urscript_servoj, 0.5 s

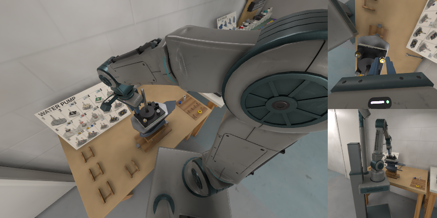R joints -28 6 37 113 -11 62 -90, 267 342 313, 10 -4 -99, 35 94 0, 19. Torso joints 463. Base. Head 9 55. Camera -5 161 739, 57 9 -82, 15 -99 0
servoj([-0.4822, 0.0987, 0.6393, 1.9737, -0.1842, 1.0855, -1.5776])
rq_move(210)
set_torso([0.463])
set_base([0.000, 0.000, 0.0000])
set_head([0.1526, 0.9577])

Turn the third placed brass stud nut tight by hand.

servoj([-0.5555, 0.1495, 0.5608, 1.9118, -0.1562, 1.1844, -0.6748])
rq_move(233)
set_base([0.000, 0.000, 0.0001])
